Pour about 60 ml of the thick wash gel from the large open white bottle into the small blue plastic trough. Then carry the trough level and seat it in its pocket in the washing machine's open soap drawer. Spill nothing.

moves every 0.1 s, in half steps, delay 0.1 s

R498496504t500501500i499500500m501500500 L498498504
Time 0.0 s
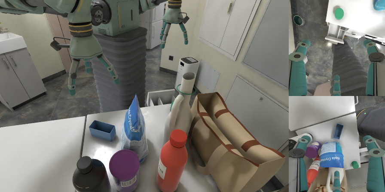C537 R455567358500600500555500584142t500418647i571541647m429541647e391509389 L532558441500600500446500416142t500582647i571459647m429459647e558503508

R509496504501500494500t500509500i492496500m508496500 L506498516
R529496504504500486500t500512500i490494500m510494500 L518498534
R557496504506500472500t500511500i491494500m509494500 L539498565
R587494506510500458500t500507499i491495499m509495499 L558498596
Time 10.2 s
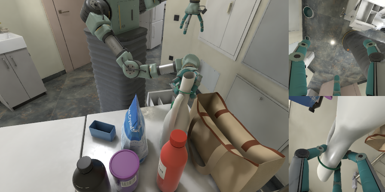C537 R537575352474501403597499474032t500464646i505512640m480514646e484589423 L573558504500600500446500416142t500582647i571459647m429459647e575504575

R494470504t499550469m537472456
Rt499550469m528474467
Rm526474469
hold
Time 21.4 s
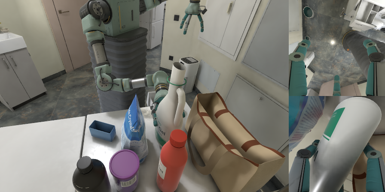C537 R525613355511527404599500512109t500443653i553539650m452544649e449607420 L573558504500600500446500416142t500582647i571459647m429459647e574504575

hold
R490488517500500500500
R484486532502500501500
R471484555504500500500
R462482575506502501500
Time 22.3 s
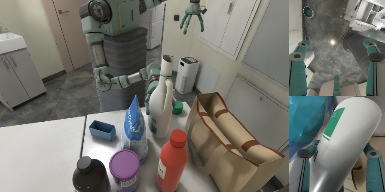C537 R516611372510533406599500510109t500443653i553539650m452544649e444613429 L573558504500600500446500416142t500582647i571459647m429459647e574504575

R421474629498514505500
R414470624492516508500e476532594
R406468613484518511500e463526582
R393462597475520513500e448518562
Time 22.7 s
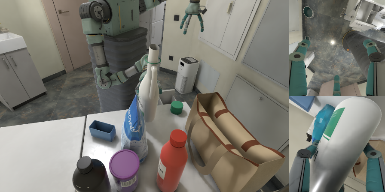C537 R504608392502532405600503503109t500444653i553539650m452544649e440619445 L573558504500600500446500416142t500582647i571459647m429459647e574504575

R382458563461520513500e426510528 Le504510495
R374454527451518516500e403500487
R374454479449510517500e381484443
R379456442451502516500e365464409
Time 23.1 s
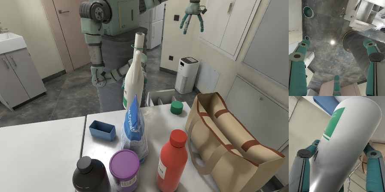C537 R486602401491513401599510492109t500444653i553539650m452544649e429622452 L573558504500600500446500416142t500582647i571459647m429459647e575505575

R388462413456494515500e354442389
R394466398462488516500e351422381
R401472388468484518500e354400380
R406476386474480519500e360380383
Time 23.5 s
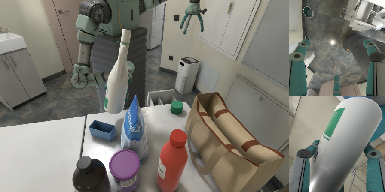C537 R466597386495488401598518493109t500444653i553540650m452545649e400611433 L573558504500600500446500416142t500582647i571459647m429459647e575505575

R411482381479476522500e369360387
R411486380484474526500e381340392
R412492378487474529500e401328397
R414496378490472533500e428318402
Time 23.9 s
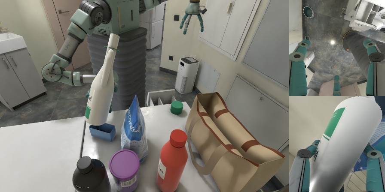C537 R454596369509480402596528503109t500444653i553540650m452545649e383594420 L573558504500600500446500416142t500582647i571459647m429459647e575505575

R416502379490472537500e454316407
R416506379493470541500e482322413
R415512381493472545500e510340419
R417518382493472550500e530366428
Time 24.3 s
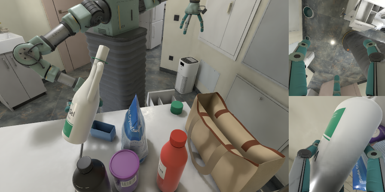C537 R440599349529480406587546517109t500445653i553540650m452546649e372565406 L573558504500600500446500416142t500582647i571459647m429459647e575505575

R421526388493474554500e536400444
R423530393493476556500e532440462
R427536404493480556500e520474480
R429538414490482557500t500544493e507502494
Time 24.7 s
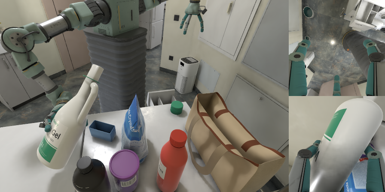C537 R427606330549491413564571529110t500446653i552542649m451546648e377545395 L573558504500600500446500416142t500582647i571459647m429459647e575505575

R437540426489486554500t500545492e498522505
R443540435488490552500e489540515
R455536449486492546500e491548516
R462528461485496539500e497550512
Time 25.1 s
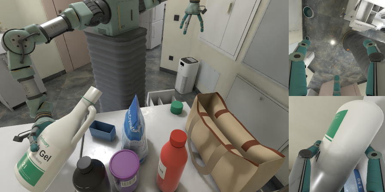C537 R419614319557501418541586530110t500448654i552544649m450547648e376548396 L573558504500600500446500416142t500582647i571459647m429459647e575505575

R472520474485498528500e500546511
R481510483487498520500e500540509
Re504530506
R496494500493500506500
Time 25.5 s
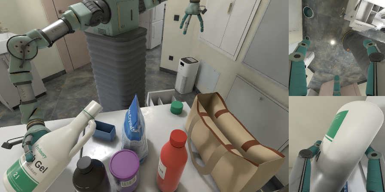C537 R415619314558505419526593524110t500448654i551545649m450548647e376554398 L573558504500600500446500416142t500582647i571459647m429459647e575505575

hold
hold
L499498506
hold
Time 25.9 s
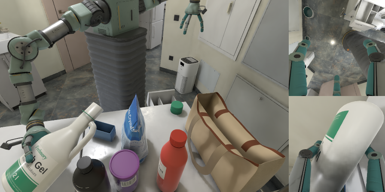C537 R414619314558505419525594523110t500448654i551545649m450548647e376556399 L573558504500600500446500416142t500582647i571459647m429459647e575505575

hold
hold
R502486505
hold
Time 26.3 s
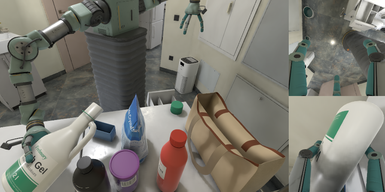C537 R414619314558505418525594523110t500448654i551545649m450548647e376556399 L573558504500600500446500416142t500582647i571459647m429459647e575505575

hold
hold
hold
R498492504493500501500
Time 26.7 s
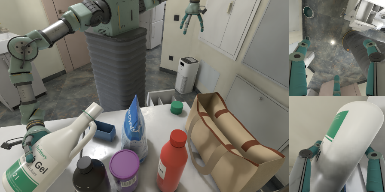C537 R415619314558505418525594523110t500448654i551545649m450548647e376555399 L573558504500600500446500416142t500582647i571459647m429459647e575505575

R497496501485502504500
R496502498479502508500
R496504498475502511500
R495504496475502513500
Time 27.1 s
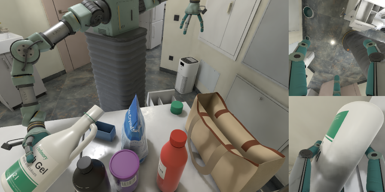C537 R414620313557501418522596516110t500449654i551545649m450548647e376559400 L573558504500600500446500416142t500582647i571459647m429459647e575505575

R495504498475504511500
R496502498478504510500
R497500501484502506500
R499496502489502504500
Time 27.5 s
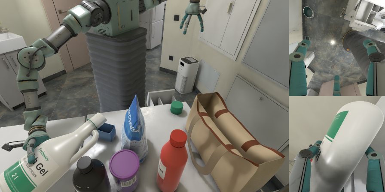C537 R413623312556494417515599503110t500449654i551545649m450548647e378569403 L573558504500600500446500416142t500582647i571459647m429459647e575505575

hold
hold
hold
hold
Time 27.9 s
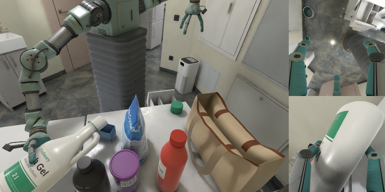C537 R413623312556493417514599501110t500449654i551545649m450548647e378570403 L573558504500600500446500416142t500582647i571459647m429459647e575505575

hold
hold
hold
R498490504498500499500
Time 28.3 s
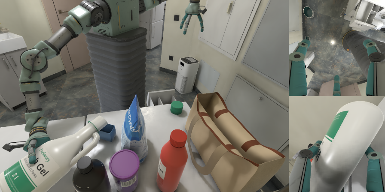C537 R413623312556493417514599501110t500449654i551545649m450548647e378570403 L573558504500600500446500416142t500582647i571459647m429459647e575505575

hold
R500490504
hold
hold
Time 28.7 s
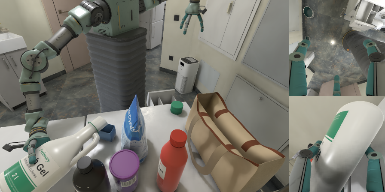C537 R413623312556493417513599500110t500449654i551545649m450548647e378571404 L573558504500600500446500416142t500582647i571459647m429459647e575505575

R500488504498500499500
R500490504
hold
hold
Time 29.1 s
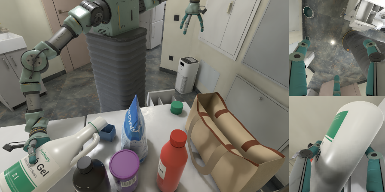C537 R413624312556493417513599500110t500449654i551545649m450548647e379571404 L573558504500600500446500416142t500582647i571459647m429459647e575505575

hold
hold
hold
hold
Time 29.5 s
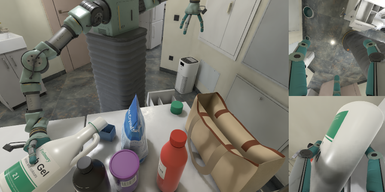C537 R413624312556493417512599500110t500449654i551545649m450548647e379571404 L573558504500600500446500416142t500582647i571459647m429459647e575505575

hold
hold
hold
hold
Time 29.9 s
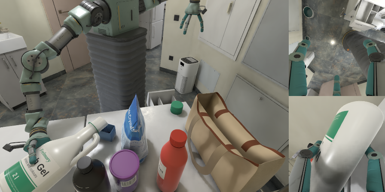C537 R413624312556493417513599500110t500449654i551545649m450548647e379571404 L573558504500600500446500416142t500582647i571459647m429459647e575505575

hold
hold
hold
hold
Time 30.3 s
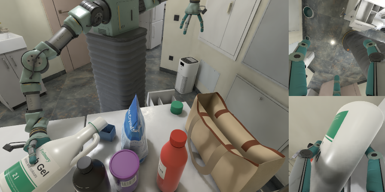C537 R413624312556493417513599500110t500449654i551545649m450548647e379571404 L573558504500600500446500416142t500582647i571459647m429459647e575505575

hold
hold
hold
hold
